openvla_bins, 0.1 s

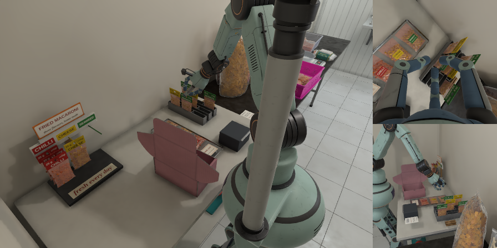R 5 -158 1210, -52 45 73, 42 -61 68, 22, tips 0 -19 147, 16 9 146, -16 9 147. Base. Camera 837, 1 -78 -62

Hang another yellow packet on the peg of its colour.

141 122 139 126 137 136 39 128 128 128 128 128 128 128 128 128 128 128 128
